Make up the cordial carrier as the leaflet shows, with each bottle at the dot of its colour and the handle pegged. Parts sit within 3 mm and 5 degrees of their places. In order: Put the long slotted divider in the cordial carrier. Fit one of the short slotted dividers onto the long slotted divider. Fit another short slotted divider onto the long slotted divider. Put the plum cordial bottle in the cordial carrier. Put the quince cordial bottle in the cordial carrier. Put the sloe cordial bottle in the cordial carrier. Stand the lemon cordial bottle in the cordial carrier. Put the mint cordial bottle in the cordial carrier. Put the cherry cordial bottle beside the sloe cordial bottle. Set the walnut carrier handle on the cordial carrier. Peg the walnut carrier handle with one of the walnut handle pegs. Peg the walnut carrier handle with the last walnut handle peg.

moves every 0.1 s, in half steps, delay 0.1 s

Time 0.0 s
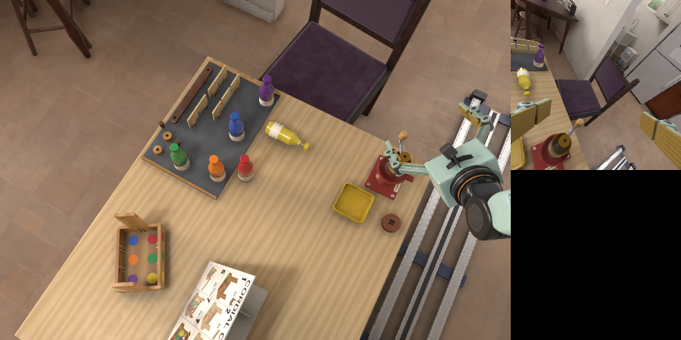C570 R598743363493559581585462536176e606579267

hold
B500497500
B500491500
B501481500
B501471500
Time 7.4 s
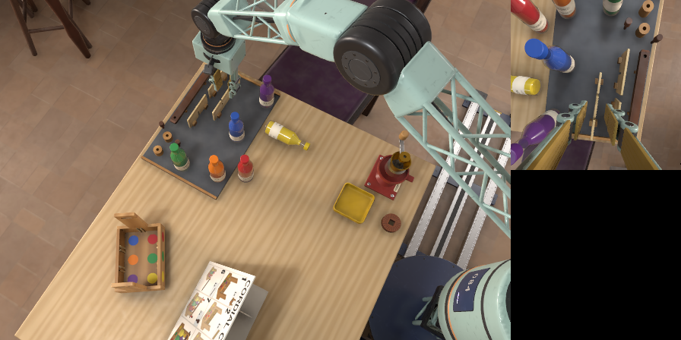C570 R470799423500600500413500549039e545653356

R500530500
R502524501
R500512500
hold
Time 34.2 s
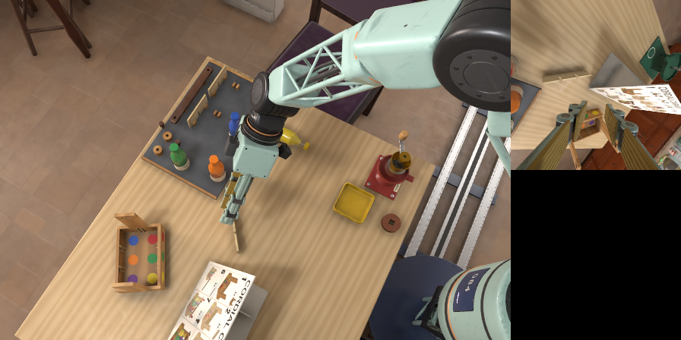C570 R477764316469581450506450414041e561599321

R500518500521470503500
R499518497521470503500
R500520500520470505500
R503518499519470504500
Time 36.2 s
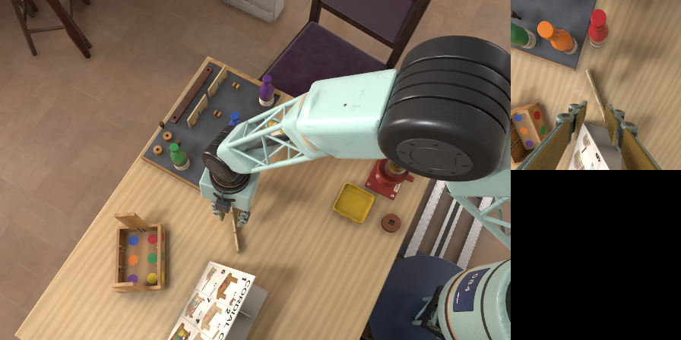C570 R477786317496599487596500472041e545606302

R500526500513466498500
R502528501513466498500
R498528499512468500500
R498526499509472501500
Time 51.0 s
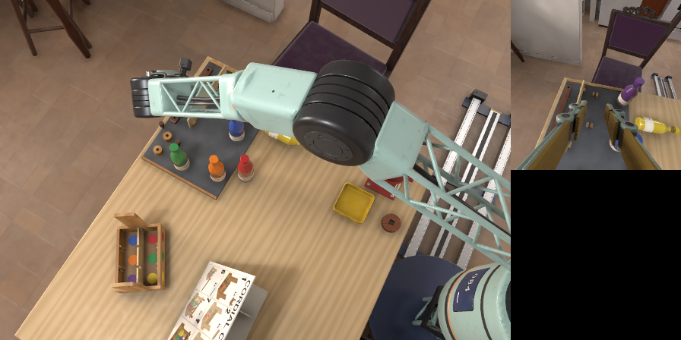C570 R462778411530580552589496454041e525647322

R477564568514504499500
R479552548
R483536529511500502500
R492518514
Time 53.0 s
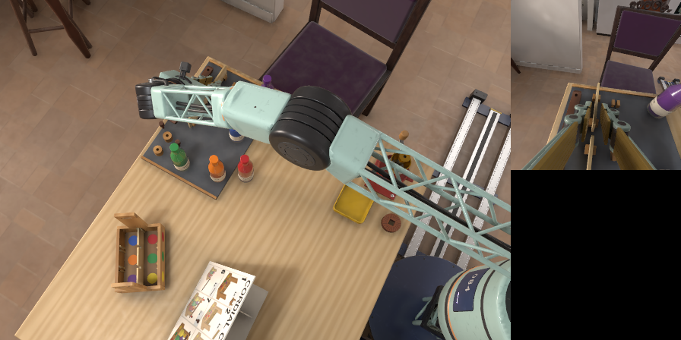C570 R458804430533574558587500451021e519681332

R500500500500500500479
hold
hold
hold
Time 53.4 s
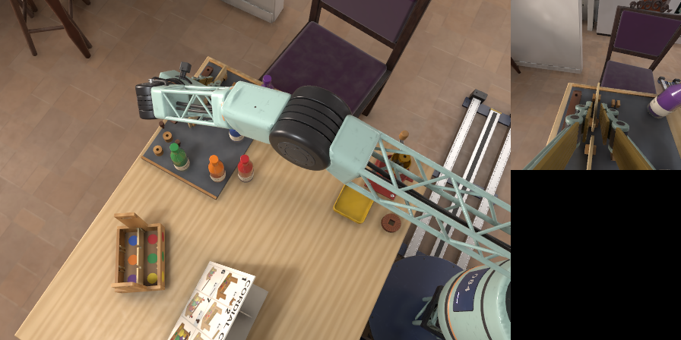C570 R458804430533574558587500451012e519681332

hold
hold
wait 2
R500484500
R500466500
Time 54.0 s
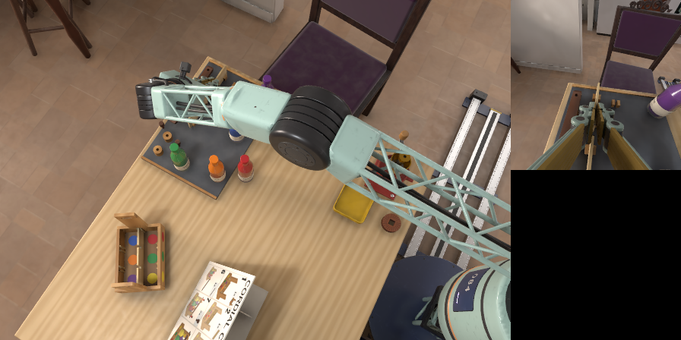C570 R458804430533574558587500451004e519680332

R501456498498504503500
R501456498496508507500
R500450500494514515500
R498442499491520523500
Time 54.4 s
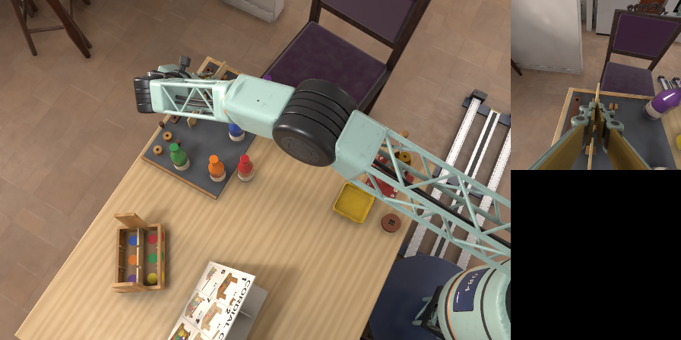C570 R458796430532575557586502449004e521673332

R498438499489522526500
R498438499487524527500
R501442494485524526500
R500444488485524526500
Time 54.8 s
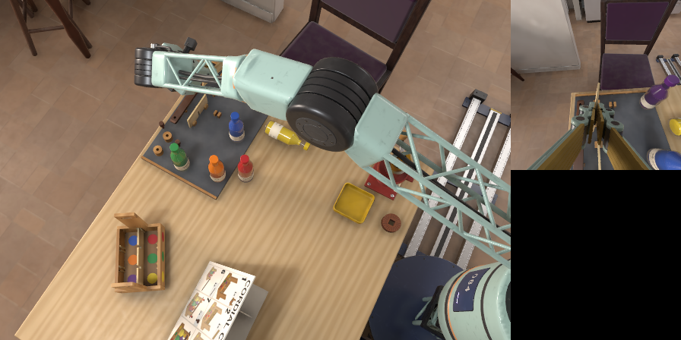C570 R458784430526584548576514436004e526660335

R500448477485524526500
R499450469483524525500
R499458462481526524500
R497462457480526523500
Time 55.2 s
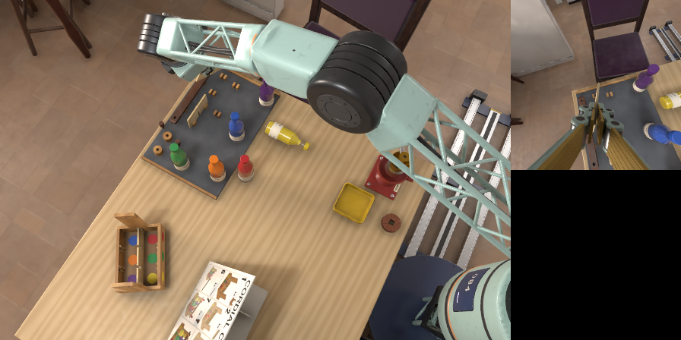C570 R458772425517592536560520423004e534646336

R498470455478526522500
R499472453478526522500
R497476454479526520500
R499480451477526519500
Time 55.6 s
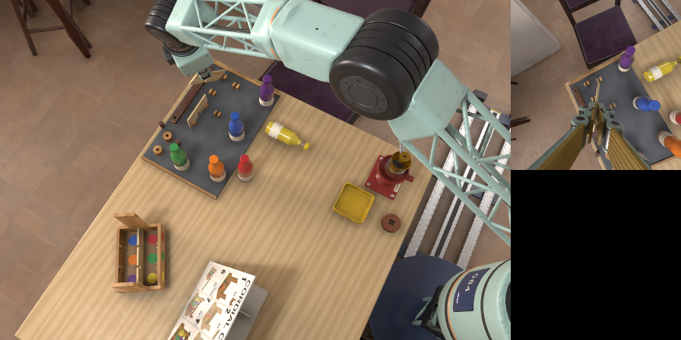C570 R457765416507597523541518410004e541634336

R496482451477526519500
R498486452476528518500
R498486452477528516500
R497488454477528516500
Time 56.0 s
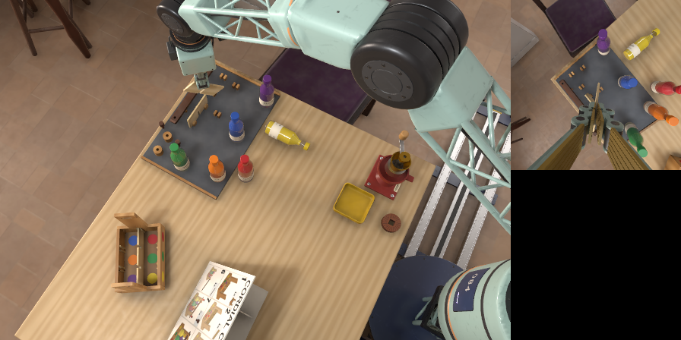C570 R457761405497600508520509402004e546626336

R497488454478528515500
R497492454476528514500
R497492454476528514500
R497492454476528514500
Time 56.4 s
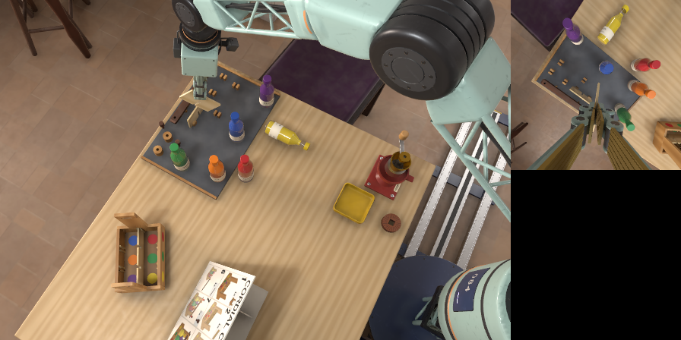C570 R456759395486599496498496400004e551620336

R497494454475528511500
R496496456476528509500
R496496456476528509500
R496494456476530509500
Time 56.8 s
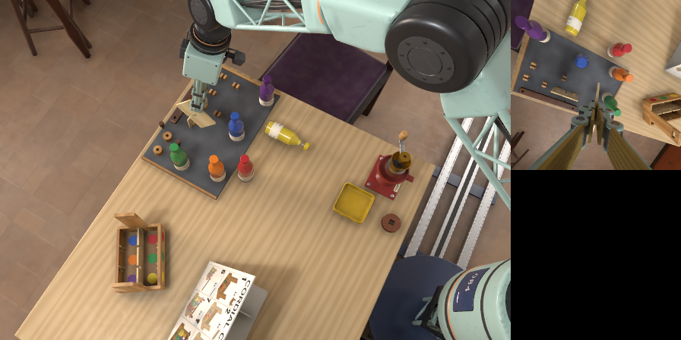C570 R455758386476596485478480405004e555616336

R497498457477530507500
R496498456475530506500
R496498456475530506500
R495498458476528505500
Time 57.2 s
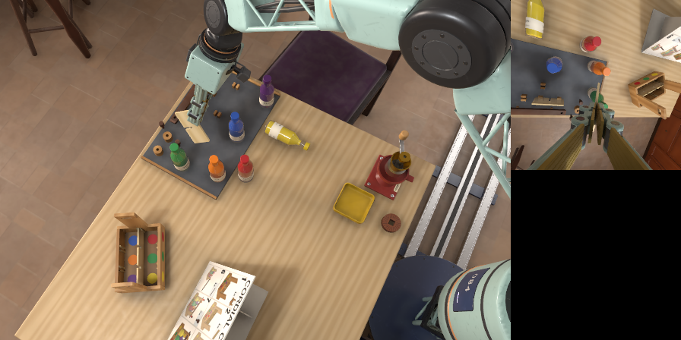C570 R454757376467591477459464416004e558612336

R495500458476528505500
R495500458477530503500
R495500458477530503500
R496500456477530503500
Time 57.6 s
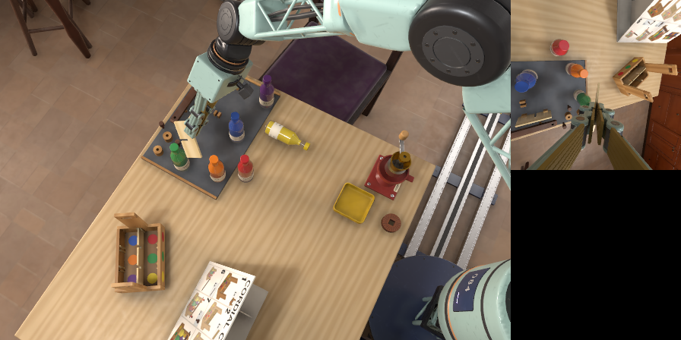C570 R453756367458586471443450435004e560609335

R495500458478530501500
R495502458477528500500
R496502456478528499500
R495502458478528499500
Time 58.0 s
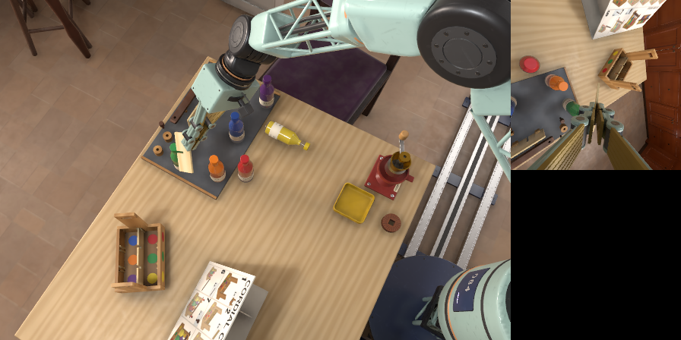C570 R452756358450581468431441458004e561606332

R493502457478530499500
R493504457478530499500
R494504455480530498500
R493504457480530498500
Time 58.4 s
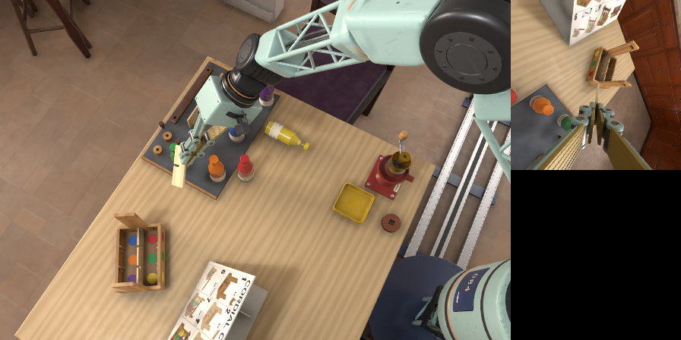C570 R451757348444576468424437485004e561604329

R492506454479528497500
R491506456477528496500
R490506453480528495500
R489508452480528495500
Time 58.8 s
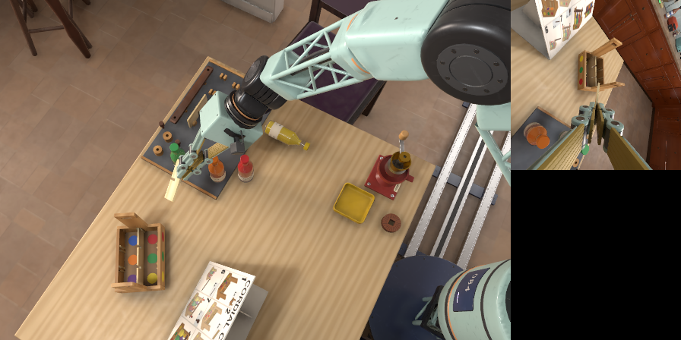C570 R449758339438573470422439512004e560602324

R489508452480530495500
R490508453481530493500
R490510450481530493500
R488512449481530493500
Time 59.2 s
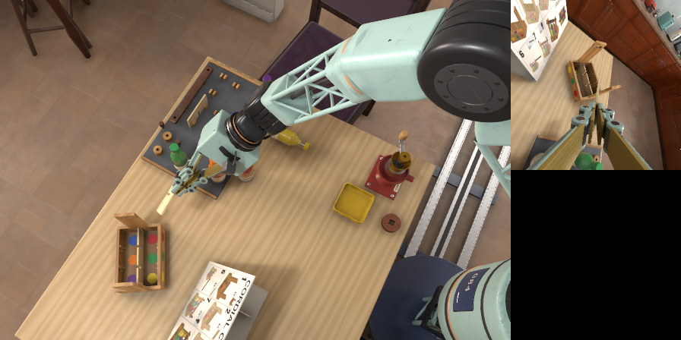C570 R447760328435571473425446538004e557601318

R485512447481530493500
R485512447481528493500
R485516447482530492500
R483520446483530493500
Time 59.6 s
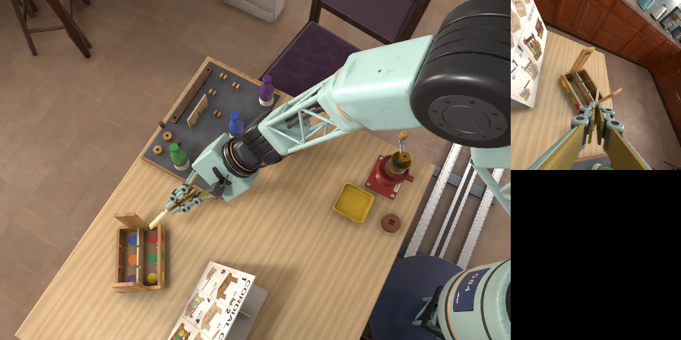C570 R444763317433571478434457562004e553601310

R479520444482530494500
R478524443481530493500
R475526444482530492500
R470530443483530493500
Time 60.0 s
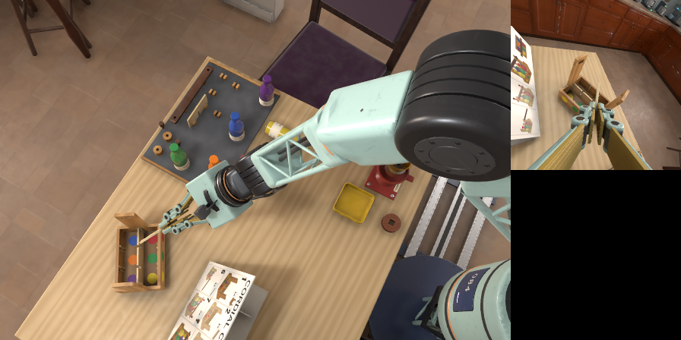C570 R439767305432572483449471581004e547602300

R466536443482532494500
R462540446482532494500
R457544452484530495500
R454548459484530495500
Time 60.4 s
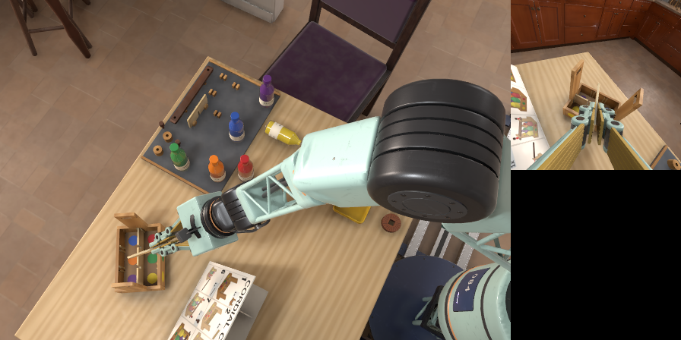C570 R432775293433573488468486594004e539607289

R454546468486528496500
R459540479489522498500
R468530491493516500500
R477522496495512501500
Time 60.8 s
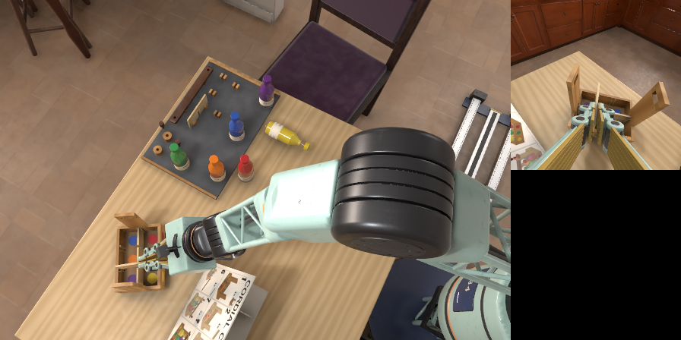C570 R423785286434575493487497599004e530616281

R488510500
hold
hold
hold
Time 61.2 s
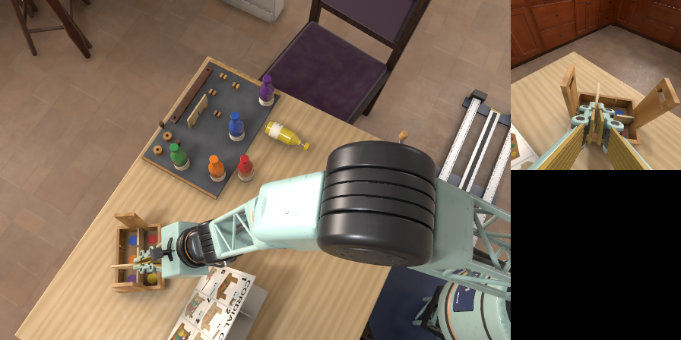C570 R420788286434575495492500600004e528619280

hold
R500504500500502500500
R499510502
R499512502
R501512503499500502500
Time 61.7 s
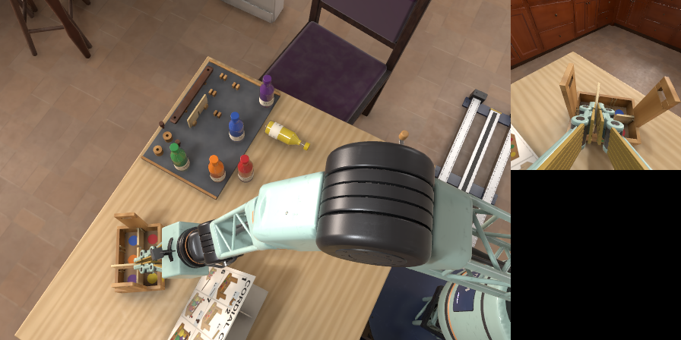C570 R420789286434575496493500600004e527620280

R502510501
R500510500
R500510500
R500510500
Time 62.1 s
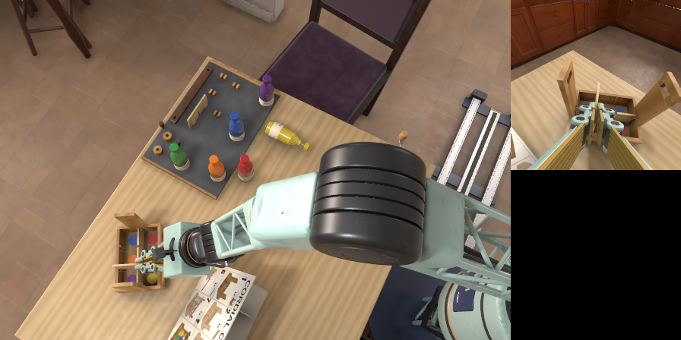C570 R420791286433574495493500600004e526622281

R500512500
R500512500
R500512500
R500512500
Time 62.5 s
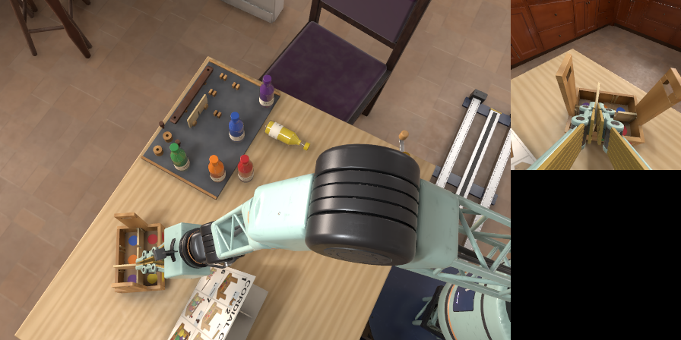C570 R420793286433574495493500600004e525623281

R500510500
R500510500
R500510500
R500512500
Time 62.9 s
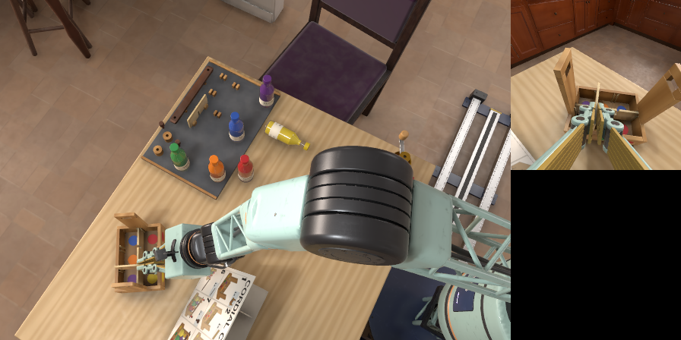C570 R420796286433574495493500600004e524625281

R500512500
R500510500
R500510500
R500512500
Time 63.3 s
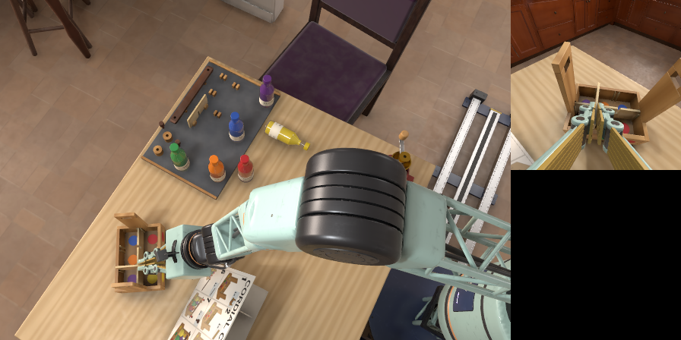C570 R420798286433574495493500600004e522627281

R500512500
R500512500
R502510501
R500510500
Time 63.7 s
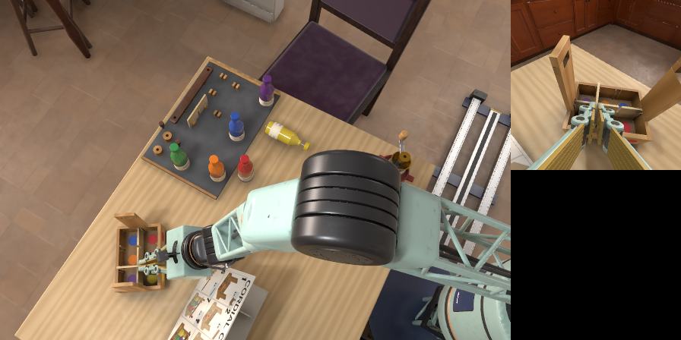C570 R420801286433574495493500600004e521629282

R500510500
R500512500
R500512500
R501510498
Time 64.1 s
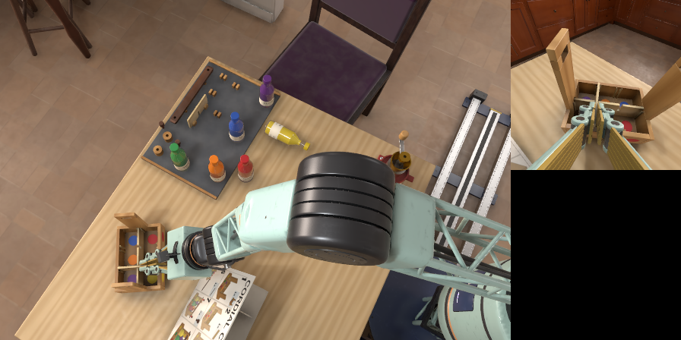C570 R420803286433574495493500600004e520631282

hold
R502502501
R500500500
hold
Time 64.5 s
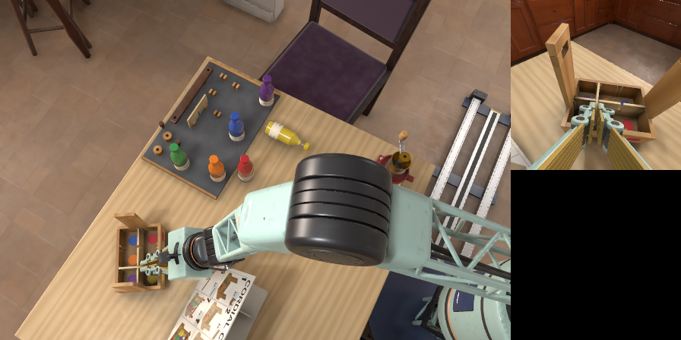C570 R420804286433574495493500600004e520632282

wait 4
R500500500500500500510
R500500500500500500509
hold
hold
hold
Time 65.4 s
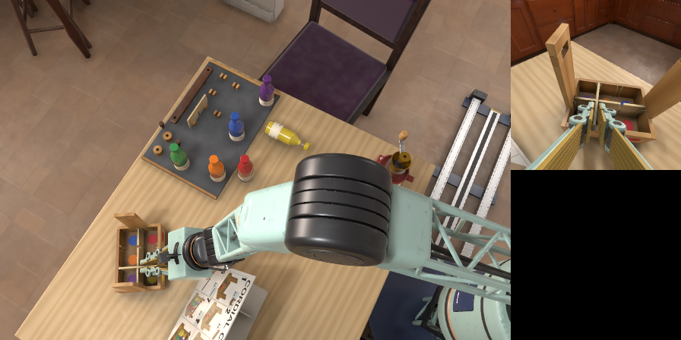C570 R420804286433574495493500600015e520632282

hold
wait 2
R500484500
R500466500
R502452501
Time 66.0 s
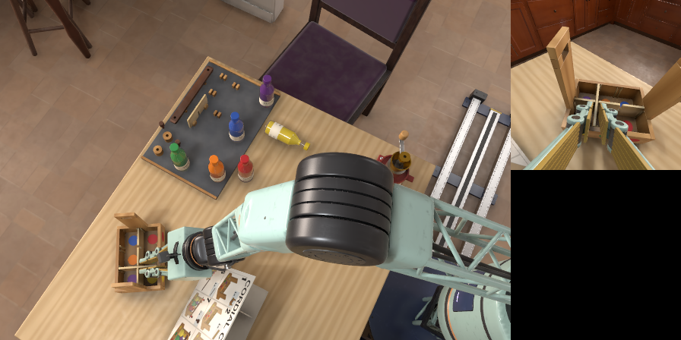C570 R420802286433574495493500600015e520631282

R499446502500498500500
R500430500500494500500
R499412502500490500500
R502408508499488497500
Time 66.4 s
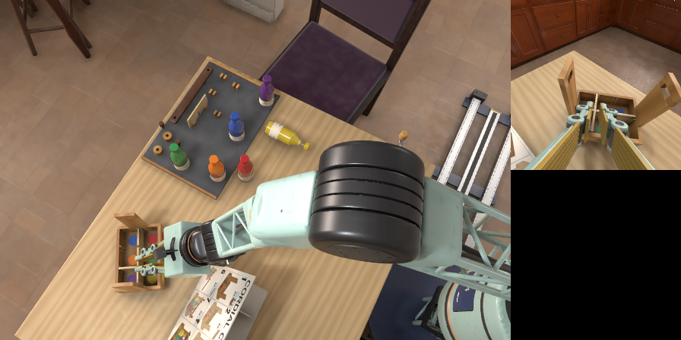C570 R420789286433574494490500600015e526622281

R505414519499486497500
R509428540498486499500
R514440559497486501500
R518458576498484499500
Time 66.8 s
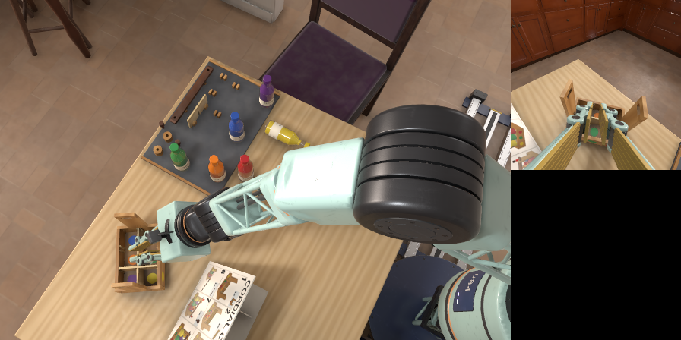C570 R421771292434574488481499598015e536609285

R521468584498482499500
R524478595498480499500
R526486603498480499500
R527492604497480501500
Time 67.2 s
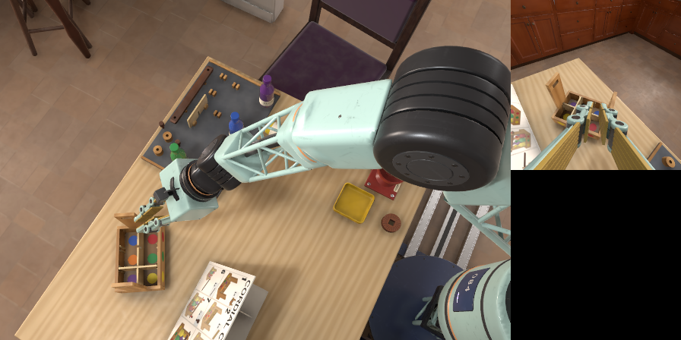C570 R426764311437575480469499595015e543606300

R526498603499480502500
R526504603500478500500
R526504606500478500500
R526508606500480500500
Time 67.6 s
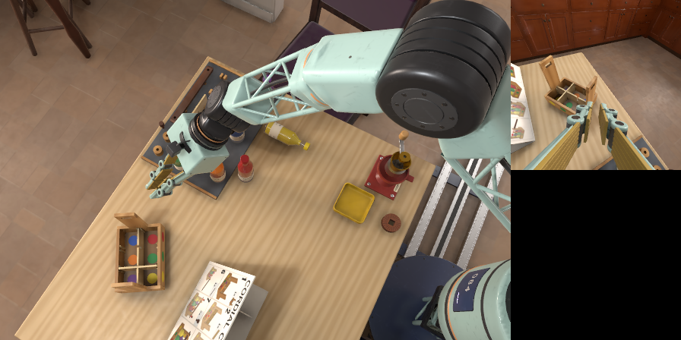C570 R431764333441575470454499589015e548610318

R526512603499480502526
R524514602499480502500
R524518602500480500500
R525520600500480500500
